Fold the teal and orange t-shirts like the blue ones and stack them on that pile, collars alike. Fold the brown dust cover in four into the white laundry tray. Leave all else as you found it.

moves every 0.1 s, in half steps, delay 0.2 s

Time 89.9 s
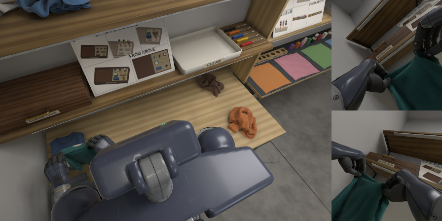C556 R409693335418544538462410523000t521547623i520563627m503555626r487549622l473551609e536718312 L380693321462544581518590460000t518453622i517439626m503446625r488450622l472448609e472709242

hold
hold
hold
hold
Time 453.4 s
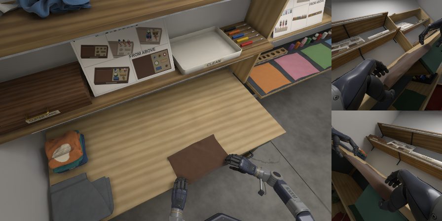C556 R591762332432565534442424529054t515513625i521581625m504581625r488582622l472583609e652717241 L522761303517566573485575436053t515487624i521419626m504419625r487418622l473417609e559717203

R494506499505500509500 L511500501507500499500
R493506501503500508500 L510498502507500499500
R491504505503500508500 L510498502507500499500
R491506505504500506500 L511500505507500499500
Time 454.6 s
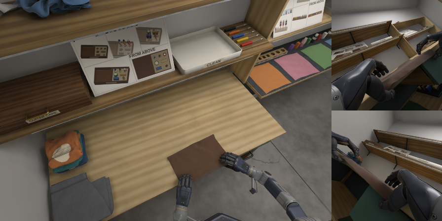C556 R584764336424553539453415524054t515513625i521581625m504581625r488582622l472583609e647718251 L529760308519554582488584447053t515487624i521419626m504419625r487418622l473417609e556717204

hold
L501498498
R501500498
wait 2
R501496498 L500496500503500499500
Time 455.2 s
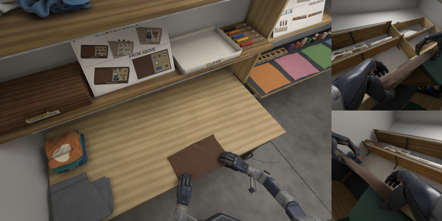C556 R582764337425553538453415524054t515513625i521581625m504581625r488582622l472583609e646718252 L530760309519554582488584448053t515487624i521419626m504419625r487418622l473417609e555718204

R501494498 L502494501
R501492498499500502500 L502492501
R502490496 L502490501
R502490495 L501488503
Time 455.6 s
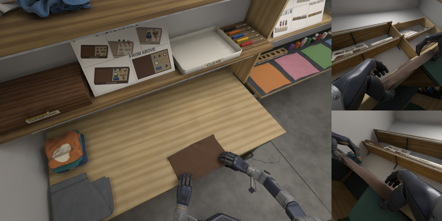C556 R582764337425553538453415524054t515513625i521581625m504581625r488582622l472583609e646718252 L530760310519553583488585449053t515487624i521419626m504419625r487418622l473417609e555718204

R503492493 L502488501
R504492491 L501486498
R506492492 L499486497
R506492492 L500488496
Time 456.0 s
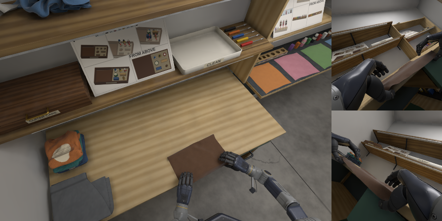C556 R583762336424553538453415524054t515513625i521581625m504581625r488582622l472583609e647718250 L530758310519553583488585449053t515487624i521419626m504419625r487418622l473417609e556717204

R506492492 L500490496
R505492494 L495492496
R505492494 L492494494
R504492495 L492494494
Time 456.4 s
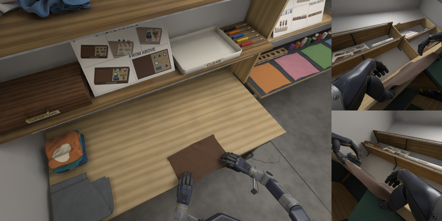C556 R584761334424553538453415524054t515513625i521581625m504581625r488582622l472583609e649718248 L530755310519553583488585449053t515487624i521419626m504419625r487418622l473417609e558717203

L495496496
R502498496 L497498497
hold
hold
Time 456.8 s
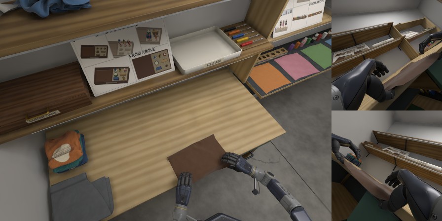C556 R584759334424553538453415524054t515513625i521581625m504581625r488582622l472583609e650717246 L528754309520553583488585449053t515487624i521419626m504419625r487418622l473417609e558717203

hold
R501496498
R501494498 L499498497
R503490499 L495496496
R503488499 L493496497
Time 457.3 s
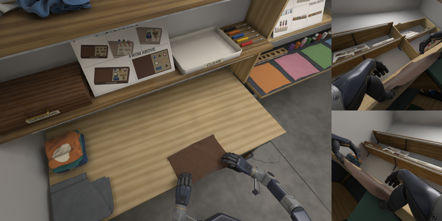C556 R585759334424553538453415524054t515513625i521581625m504581625r488582622l472583609e650717246 L528754309520553583488585449053t515487624i521419626m504419625r487418622l473417609e558717203

R503486499501500498500 L493496497
R503486499 L494496495
R504486502 L494496495
R505486502 L493496497
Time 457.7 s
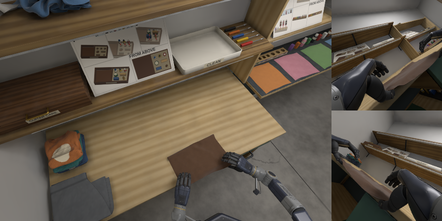C556 R585757334424553538453415524054t515513625i521581625m504581625r488582622l472583609e651717245 L527754308519553583488585449053t515487624i521419626m504419625r487418622l473417609e557717204

R505488504 L493498497
R503490503 L494498495
R503490503 L495498496
R503494503 L497498497
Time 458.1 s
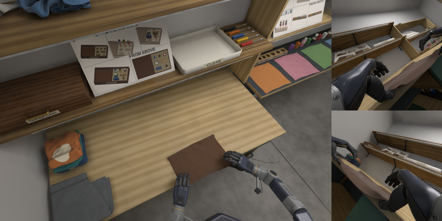C556 R586754334425553538452415524054t515513625i521581625m504581625r488582622l472583609e651717244 L525753308520553583488585449053t515487624i521419626m504419625r487418622l473417609e557717204

hold
hold
R501498498
hold
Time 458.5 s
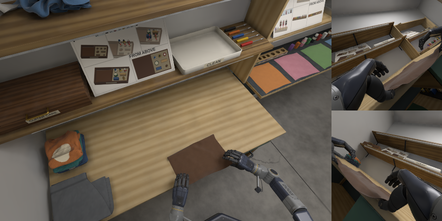C556 R586753335425553538452415524054t515513625i521581625m504581625r488582622l472583609e651717244 L524753307519553583488585449053t515487624i521419626m504419625r487418622l473417609e557717204

Rt500505500i500496500m500496500r500496500l500496500 Lt500495500i500504500m500504500r500504500l500504500
R503502497t500506500i500495500m500495500r500495500l500495500 L499500497t500494500i500505500m500505500r500505500l500505500
R503504497i500495500m500495500r500495500l500495500 L500502496i500505500m500505500r500505500l500505500
R503504497t500505500i500495500m500495500r500495500l500495500 L500504496t500496500i500505500m500505500r500505500l500505500
R503504497t500504500i500495500m500495500r500495500l501495500 L500504496t500497500i500506500m500505500r500505500l500505500
R503504497t500504500i500495500m500495500r500495500l501495500 L500504496t500497500i500506500m500505500r500505500l500505500
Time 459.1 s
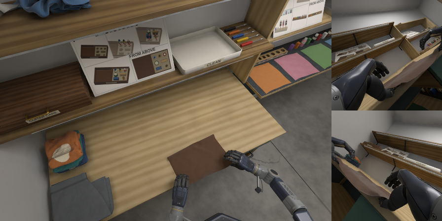C556 R586753335425553538452415524044t515518625i521577625m504576625r488577622l472579609e651717244 L524753307519553583488585449043t515482624i521424626m504424625r487423622l473421609e557717204

R503504497t500504500i500495500m500495500r500495500l500495500 L500504496t500497500i500506500m500505500r500505500l500505500
R503504497t500505500i500495500m500495500r500495500l500495500 L500504496t500497500i500506500m500505500r500505500l500505500
R503504497t500505500i500495500m500495500r500495500l500495500 L500504496t500497500i500506500m500505500r500505500l500505500
R503504497t500505500i500495500m500495500r500495500l500495500 L500504496t500496500i500506500m500505500r500505500l500505500
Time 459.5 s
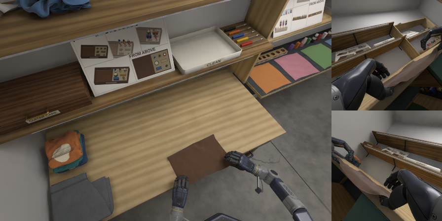C556 R587755335425553538452415524032t515523625i521570625m504569625r488570622l472571609e651717245 L524755306519553583488585449032t515478624i521432626m504431625r487430622l473429609e556717204

R504504495t500505500i500495500m500495500r500495500l500495500 L500504496t500496500i500506499m500505500r500505500l500505500
R504504495t500505500i500495500m500495500r500495500l500495500 L500504496t500496500i500506499m500505500r500505500l500505500
R503504497t500505500i500495500m500495500r500495500l500495500 L500504496t500496500i500505500m500505500r500505500l500505500
R503504497t500505500i500495500m500495500r500495500l500495500 L501504494t500496500m500505500r500505500l500505500
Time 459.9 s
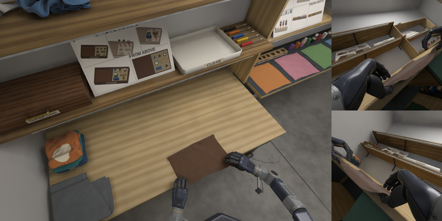C556 R588756334425553538452415524019t515529625i521563625m504563625r488564622l472565609e650717245 L524756306520553583488585449020t515474624i521440625m504437625r487436622l472435609e556718204

R503504497t500506500i500495500m500495500r500495500l500495500 L501504494t500496500i500504500m500505500r500505500l500505500
R503504497t500506500i500494500m500495500r500495500l500494500 L500504496t500495500i500505500m500505500r500506500l500505500
R503504497t500506500i500494500m500495500r500495500l500494500 L500504496t500495500i500505500m500505500r500506500l500505500
R503504497t500506500i500494500m500495500r500494500l500494500 L500504496t500495500i500505500m500505500r500506500l500505500
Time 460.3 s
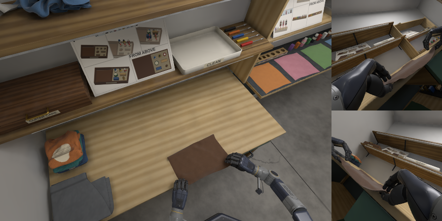C556 R588757334425553538453415524007t515536625i521557626m504557625r488557622l472558609e650717245 L524757305520553583488585449010t515469624i521445625m504444625r487443622l472442609e556718204

R503504497t500506500i500494499m500495500r500494500l501494500 L500504496t500495500i500506499m500505500r500506500l500505500
Rt500507499i500493498m500495500r500494500 Lt500495500m500505500r500505500l501505500
Rt500507499i500495499m500497500 Lt500493500m500505500
Rt501517493i499489496m501496497 Lt500496499i500503499m500502499
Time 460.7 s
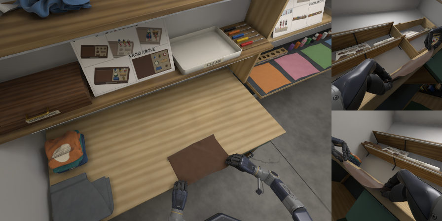C556 R589758334425553538452415524000t515540626i521553626m504551626r487550622l472551610e650717245 L523758304520553583488585449001t515466625i521449626m504449626r487450622l472448609e556718205

Rt503532485i498481492m501492495 Lt501481494i499511496m501506497l500501500
Rt505541477i497476488m501489493 Lt503467485i497519491m501510494
Rm501489494 Lt505459478i496523488m502513493
hold
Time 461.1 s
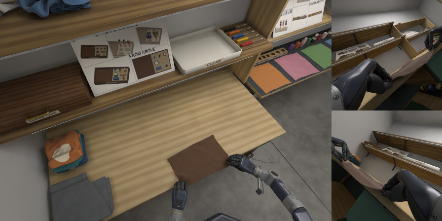C556 R589758334425553538452415524000t514541625i521550626m504550625r487547622l473549609e650717245 L523758304519553583488585449000t515464625i522450626m504451626r487453622l473451609e556718205

Lt505460479m503511494
Ri497478489
hold
L499500497
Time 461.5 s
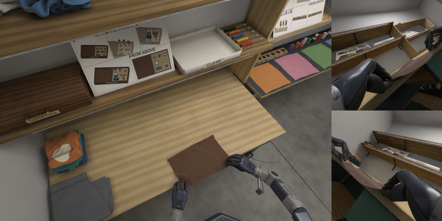C556 R589758334425553538452415524000t515542625i522550626m506550625r487547622l473549609e650717245 L523758304520553583488585449000t516463625i522450626m504452626r487453622l473451609e556718205

hold
hold
L500500500
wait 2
L501500498
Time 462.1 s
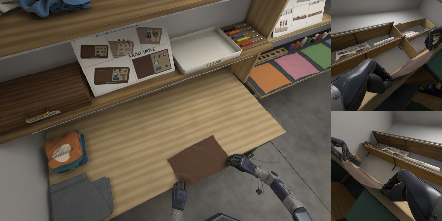C556 R589758334425553538452415524000t515542625i522550626m506550625r487547622l473549609e650717245 L523758304520553583488585449000t516463625i522450626m504452626r487453622l473451609e555718205

hold
R500496500 L500496500497500501500
R500488500499502497500 L500490500
R499480502498502495500 L499482502495500502500
R498472504496500494500 L498474504492500503500
R498466505496500494500 L498468504492500503500
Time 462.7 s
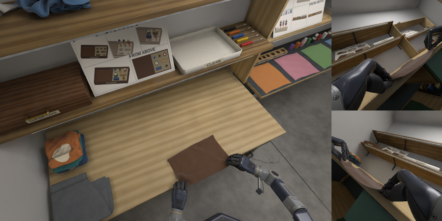C556 R589756334426555539451416525000t515542625i522550626m506550625r487547622l473549609e650717244 L523757304519554582488584447000t516463625i522450626m504452626r487453622l473451609e556718204

R498466505496500494500 L498468504492498503500
R498472504496500494500 L497472503493498501500
R500478504498500495500 L499478502493500501500
R501484503 L499484502
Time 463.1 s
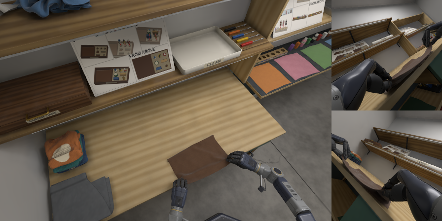C556 R588750336428559537447419527000t515542625i522550626m506550625r487547622l473549609e652717242 L522751305517560578486580442000t516463625i522450626m504452626r487453622l473451609e559717203

hold
hold
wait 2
R501502498 L501502498
R499504497 L501506498503500499500
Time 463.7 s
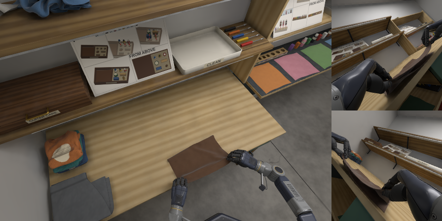C556 R588747336429561536446421528000t515542625i522550626m506550625r487547622l473549609e653717241 L522748306517562577486578440000t516463625i522450626m504452626r487453622l473451609e560717203

R500508496 L501508498505500498500
R500510496501500503500 L502510496507500499500
R500512496 L502512496507500499500
R500514496501500503500 L502512496508500497500
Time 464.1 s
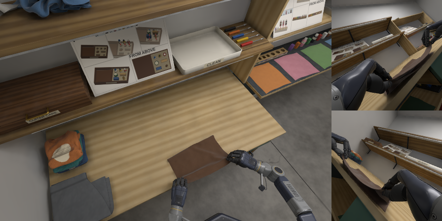C556 R588749336429561537446421528000t515542625i522550626m506550625r487547622l473549609e653717241 L522750306518560578487580441000t516463625i522450626m504452626r487453622l473451609e560717203

R500514496501500503500 L502512496508502497500
R500510496 L502512496507500499500
R500508496502500501500 L501508498504500500500
R500506496 L501506498503500499500
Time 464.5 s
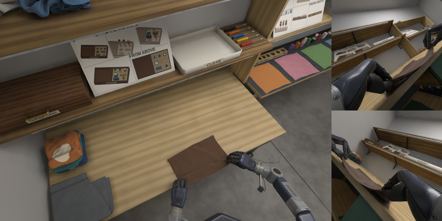C556 R588752335428559537448419527000t515542625i522550626m506550625r487547622l473549609e652717242 L522752305519555581488583446000t516463625i522450626m504452626r487453622l473451609e558717204

L501502498503500499500
R501500498
hold
hold
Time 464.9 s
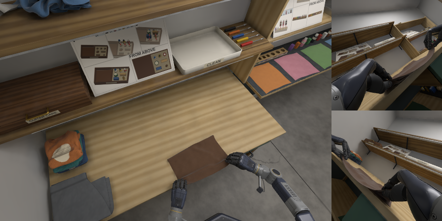C556 R588753335428558537448419527000t515542625i522550626m506550625r487547622l473549609e652717242 L522754305519553583488585448000t516463625i522450626m504452626r487453622l473451609e556717204

L500498500t504465482i496521490m500510494r500499500l500499500
L502496501t502480491i498506497m500500497r500493500l498493501
L502494501t500499498i499493499m501490499r500491500l499487501
L502492501t500507500i499487501m501487500r500488500l500487500
L502494501t500509500i499487499m501488500l501493499
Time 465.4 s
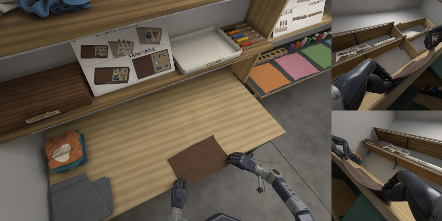C556 R588753335428558537448419527000t515542625i522550626m506550625r487547622l473549609e652717242 L522754306519553583488585448000t515463625i522449626m502451625r487451622l472449610e556717204

L502496501i500493500r500493500l501495499
L502496501t500502500i500499499m501498500
hold
hold
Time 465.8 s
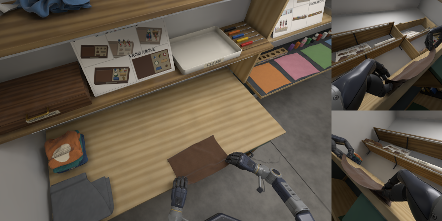C556 R588753335428558537448419527000t515542625i522550626m506550625r487547622l473549609e652717242 L523752306519553583488585448018t515469624i521436625m504437625r487439622l472436609e557717204

Li500501500
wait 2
R501496498 L501502494t500506500i500494500m500494500r500494500l500494500
R501492498 L502504490
R500488500 L504508486
R498486499 L506508483
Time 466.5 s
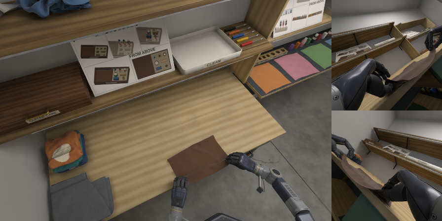C556 R588753335428558537448419527000t515542625i522550626m506550625r487547622l473549609e652717242 L523752306519553583488585448020t515471624i521436625m504436625r487435622l472433609e557717204

R497484501 L510506478
R497482501498498499500 L513504475
R497480501 L516504479
R497480503499500497500 L518502484
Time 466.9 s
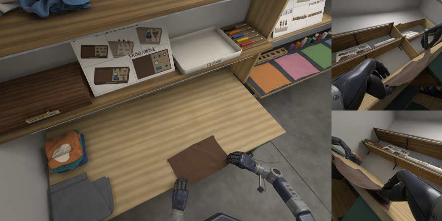C556 R587750335428558537448419527000t515542625i522550626m506550625r487547622l473549609e652717242 L524754303519553583488585448029t515475624i521431625m504431625r487431622l472429609e559717203

R495482502 L517500492
R494482499499500497500 L513498500
R495482502499500497500 L516496503
R495482502499500497500 L520496505
